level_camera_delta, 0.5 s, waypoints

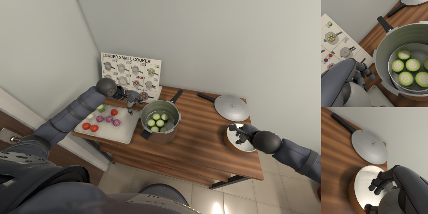R 386 596 257, -1 100 0, 51 1 86, 26, tips 15 27 125, 24 68 125, 7 67 126, -10 40 66, -21 39 59. L -129 544 402, 4 99 -16, -54 -11 -83, 38, tips 15 -10 124, 15 -83 125, 6 -43 74, -10 -40 66, -22 -39 59. Base. Camera 727, 0 80 61, 100 0 0

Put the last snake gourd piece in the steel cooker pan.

R500500500500500500501t500500500i500500500m500500500r500500499l500500500 L326551577511457505501t500500500i500500500m500499499r500500500l500500500 B500500500
